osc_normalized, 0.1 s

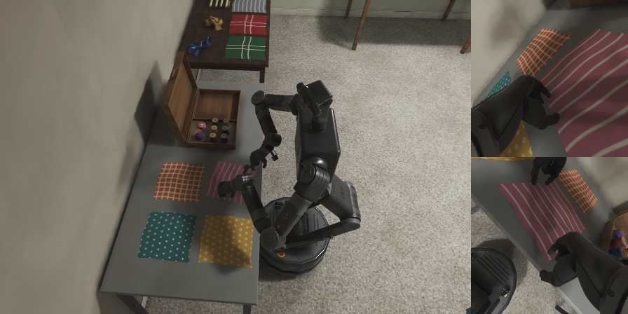R 255 -75 828, -17 -4 -99, 95 26 -17, 25, tips 15 19 124, 15 75 125, 6 44 74, -10 40 66, -22 39 60. L 424 112 828, -1 1 -100, -96 27 2, 24, tips 15 -20 124, 15 -74 125, 6 -44 74, -10 -40 66, -21 -39 59. Base. Camera 285 1045 2336, 6 -62 -78, -100 -7 -2

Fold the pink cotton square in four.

[0.039, -0.002, 0.023, 0.000, -0.015, -0.014, 0.48, 0.000, 0.000, 0.000, 0.000, 0.000, 0.000, 0.000, 0.000, 0.000, 0.000, 0.000, 0.000, 0.000, 0.000, 0.000, -0.003, -0.005, -0.006, 0.006, -0.007, -0.008, 0.49, 0.000, 0.000, 0.000, 0.000, 0.000, 0.000, 0.000, 0.000, 0.000, 0.000, 0.000, 0.000, 0.000, 0.000, 0.000, 0.000, 0.000, 0.000]
